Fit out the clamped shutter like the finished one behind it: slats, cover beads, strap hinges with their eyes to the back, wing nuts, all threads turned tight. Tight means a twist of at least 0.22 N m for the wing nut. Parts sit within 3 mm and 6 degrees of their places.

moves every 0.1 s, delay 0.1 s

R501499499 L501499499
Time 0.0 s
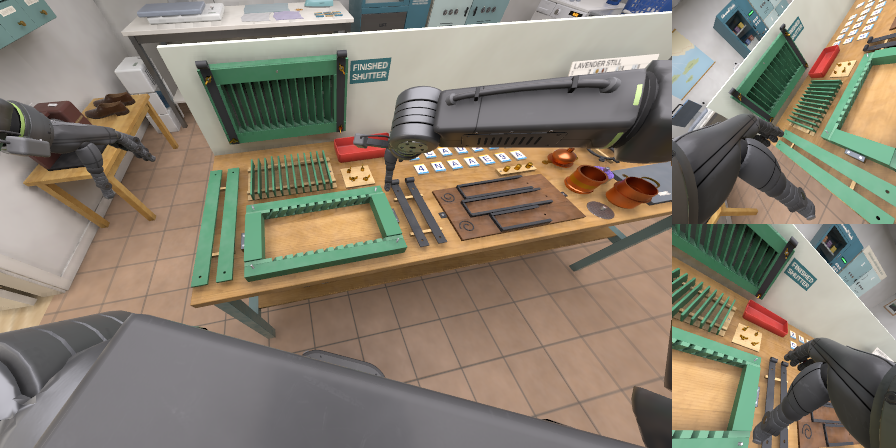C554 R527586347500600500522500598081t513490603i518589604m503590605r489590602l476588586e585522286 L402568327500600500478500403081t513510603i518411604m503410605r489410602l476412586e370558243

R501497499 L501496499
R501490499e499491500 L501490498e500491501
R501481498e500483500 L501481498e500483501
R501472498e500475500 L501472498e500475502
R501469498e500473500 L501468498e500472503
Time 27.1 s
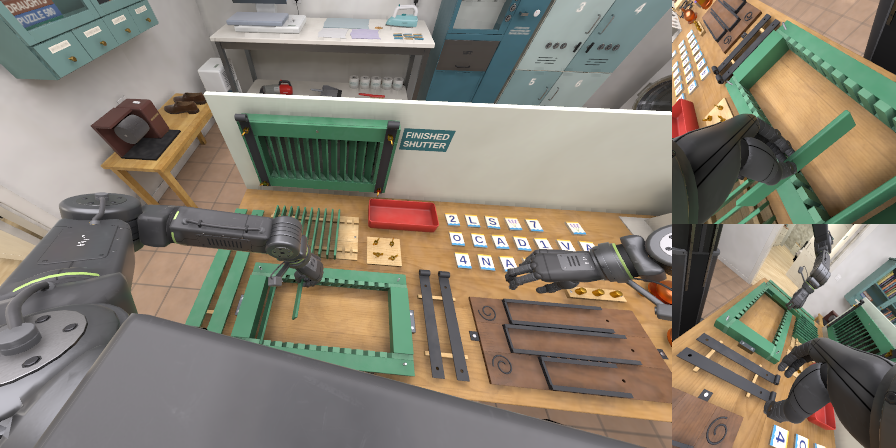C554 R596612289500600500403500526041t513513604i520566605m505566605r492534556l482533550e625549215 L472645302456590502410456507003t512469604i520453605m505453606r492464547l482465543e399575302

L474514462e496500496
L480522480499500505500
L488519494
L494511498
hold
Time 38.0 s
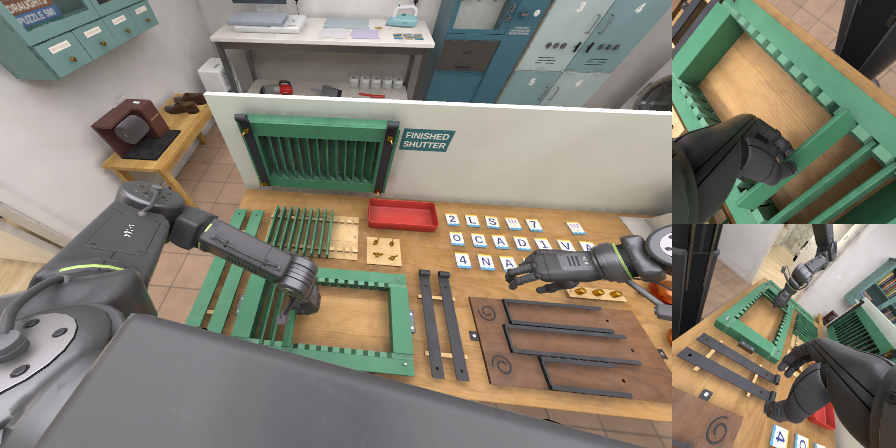C554 R595612289500600500403500526041t513513604i520566605m505566605r492534556l482533550e624549215 L468657290439579506421439508002t513469604i520454605m506454605r491465547l482465543e412577310

L486515501t501488496m499504499r500499500
L492509500
hold
hold
hold
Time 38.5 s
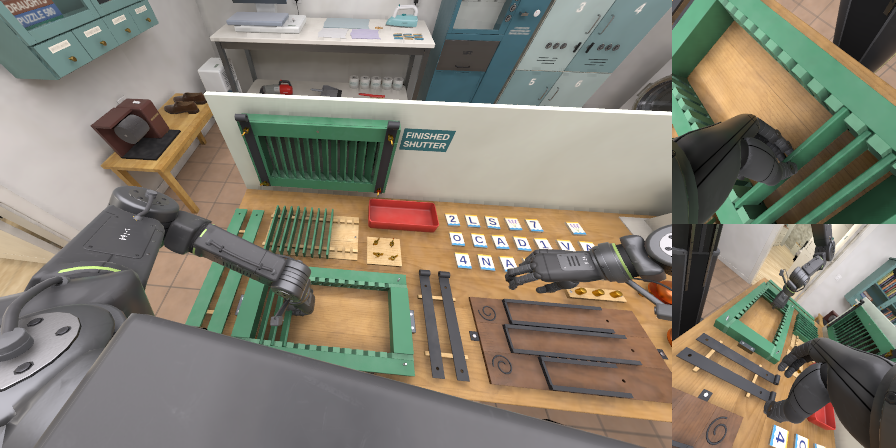C554 R596612289500600500403500526041t513513604i520566605m505566605r492534556l482533550e625549215 L464662291439579506421439508003t513469604i520454605m506454606r492464547l482465543e409578308

L499500499
Lt501491497i499504498m499503498
Lt500497499i500501499m500501499
Lt500501500i500499500m500499500
Lt500501500i500499500m500499500
Lt500502500i500498500m500498500
Lt500502500i500497500m500497500
Lt500504500i500496500m500496500
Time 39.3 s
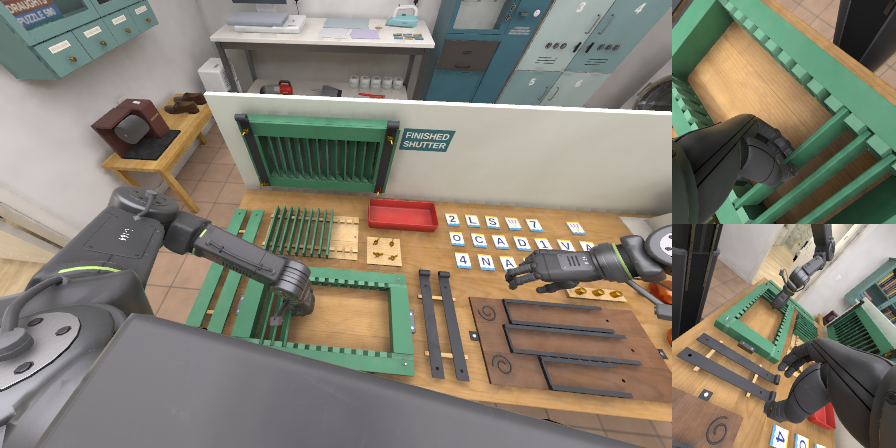C554 R595612289500600500403500526041t513513604i520566605m505566605r492534556l482533550e624549215 L464662291439579506421439508006t513471605i520452605m505452605r492464547l482465543e409578308

Lt500502500i500496500m500496500r500500501l500500501
Lr500500503l500501503
Lr500501504
L501498499r500502506l500501504
L507488499
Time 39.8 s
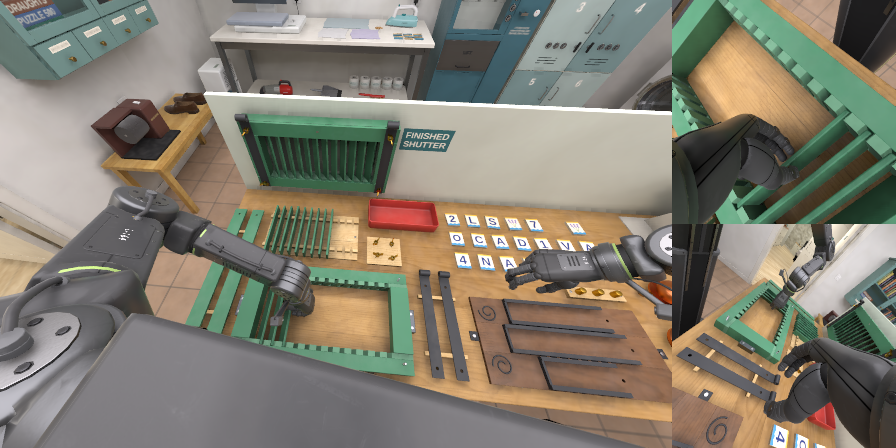C554 R595612289500600500403500526041t513513604i520566605m505566605r492534556l482533550e624549215 L464662291439579506421439508014t513474605i520448605m505448605r492464550l482466545e409578308

L515477500500500499500l500500502
L519467507500500497500r500500502l500500501
L519465518499500494500l500500501
L518474535499500490500r500500501e494477506
L517486551499499485500e491478503
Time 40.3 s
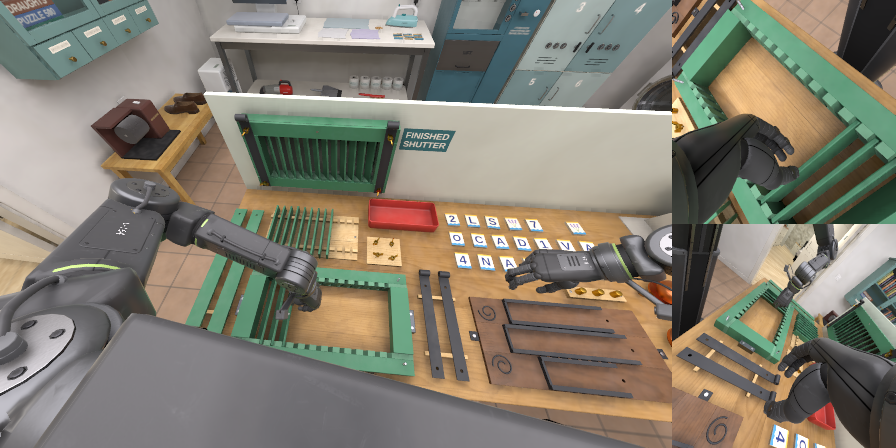C554 R595612289500600500403500526041t513513604i520566605m505566605r492534556l482533550e624549215 L470652293442581506419442509014t513474605i520448605m505447605r492466555l482466548e410574310

L516495561499499482500l501500501e491484500
L516497565499499481500
L516498566499500481500
L517498566499500481500l500501501
L517499565499499481500
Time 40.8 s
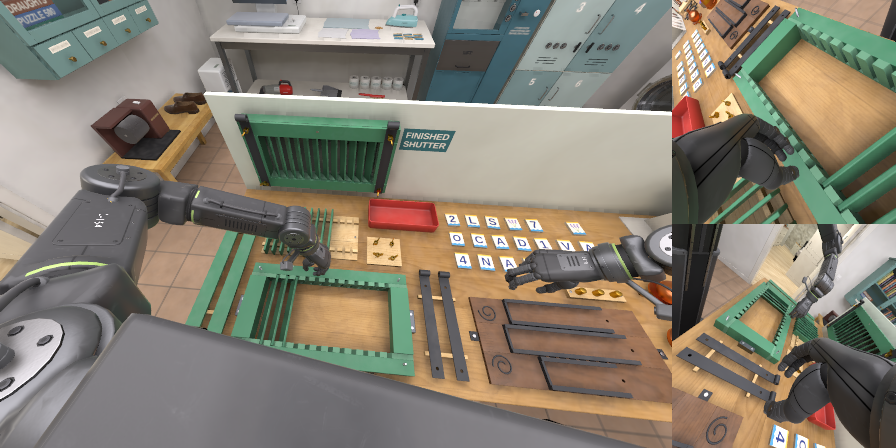C554 R596612289500600500403500526041t513513604i520566605m505566605r492534556l482533550e625549215 L479649318463593503408463509014t513474605i520448605m505447605r492466555l482466549e408568311

L517500565499499481500
L517500565499499481500
L516502563499499481500
L513512551500499484500
L508524535500500489500
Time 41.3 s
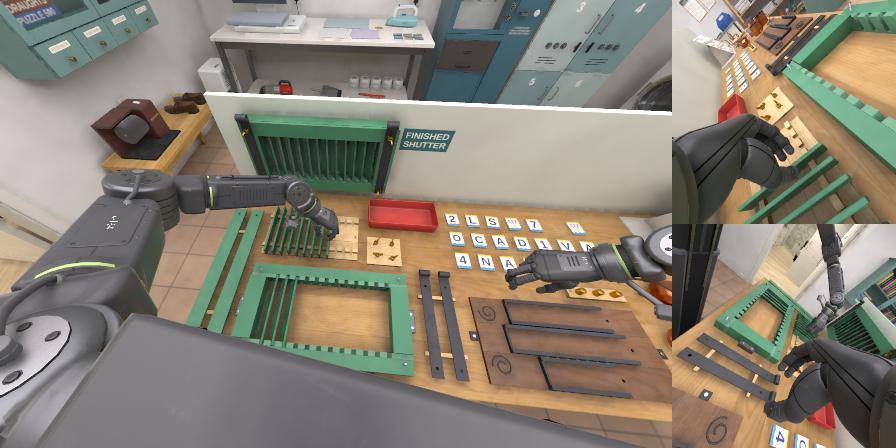C554 R595612289500600500403500526041t513513604i520566605m505566605r492534556l482533550e624549215 L488649346490599500401490509014t513474605i520448605m505447605r492466555l482467550e414573312

L504530517500500494500
L501529506
L500520499
hold
hold
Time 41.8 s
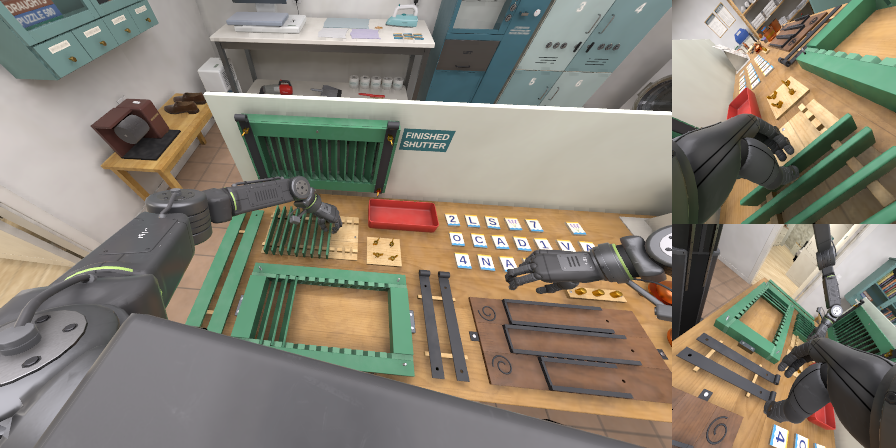C554 R595612289500600500403500526041t513513604i520566605m505566605r492534556l482533550e624549214 L491659356500600499400500509014t513474605i520448605m505447605r492466555l482467550e423583311

hold
L499500499
Lt500497500i500502500m500503500
Lt500495500i500505500m500505500
Lt500495500m500505500
Lt500495500i500505500m500506500
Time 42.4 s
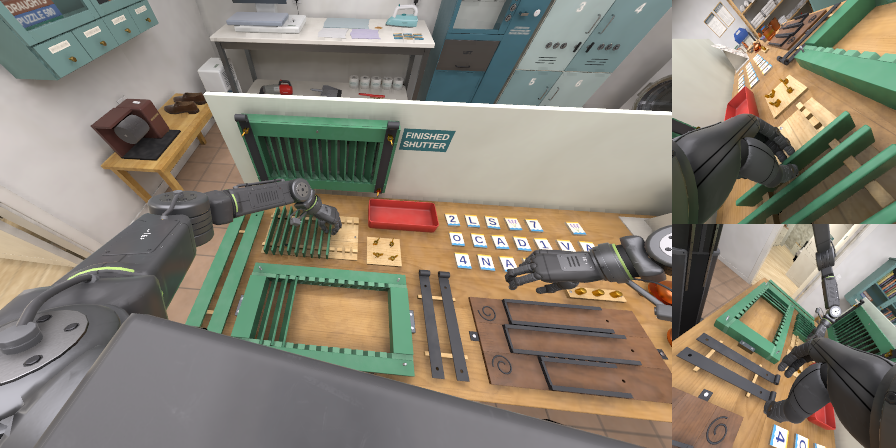C554 R595612289500600500403500526041t513513604i520566605m505566605r492534556l482533550e624549215 L491660356500600499400500509008t513471605i520450605m505451606r492466555l482467550e423583311

Lt500495500i500505500m500506500
Lt500500499m500501499
Lt500494498i499502499m500502498l500500499
Lt501489496i498503498m499504497r500500498l501500498
Lt501485495i498504498m499506497
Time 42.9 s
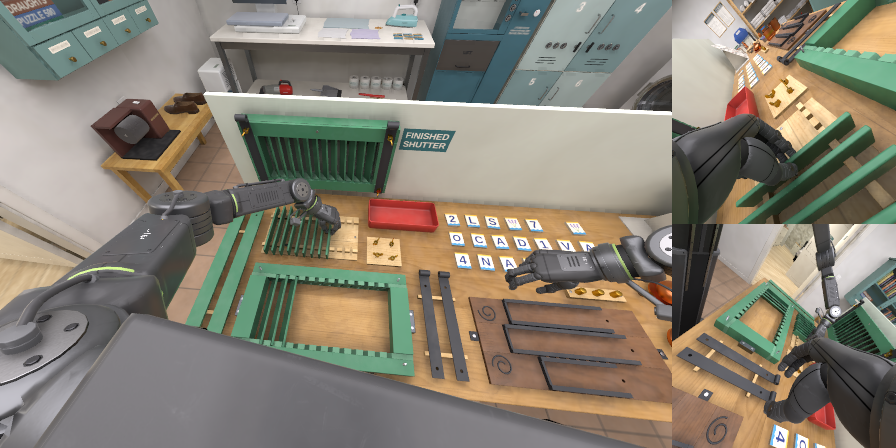C554 R595612289500600500403500526041t513513604i520566605m505566605r492534556l482533550e624549215 L491660356500600499400500509004t513470605i520454606m506453605r492466555l482467550e423583311

Li499505498r500500497l501500498
L499497499l501500498e500496502
L499485499t502488496i499506498r500500498e495489504
L499472498r500500498l500500498e488481505
L497461487500500503500
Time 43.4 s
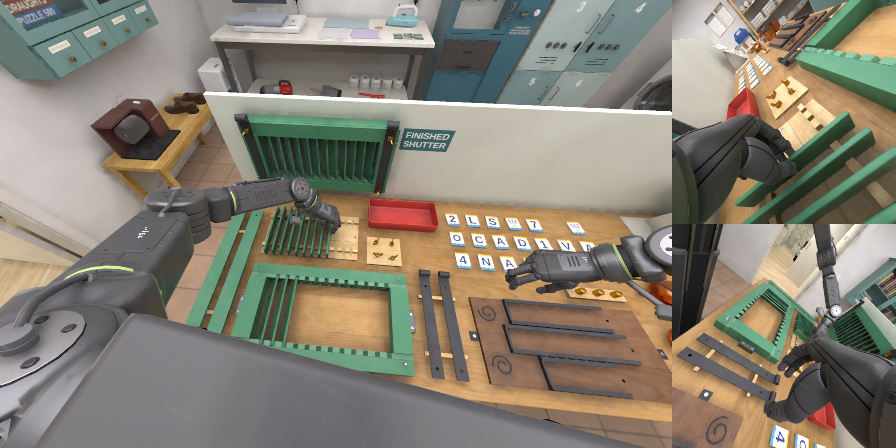C554 R595612289500600500403500526041t513513604i520566605m505566605r492534556l482533550e624549215 L490658356500600500400500508003t512468604i520453605m505453605r492466552l483467547e423582312

L496459473500500506500r500500498l500500498
L493470454501500511500
L491484440501500514500r500500498l500499498
L490495432500500516500
L490499430500500517500
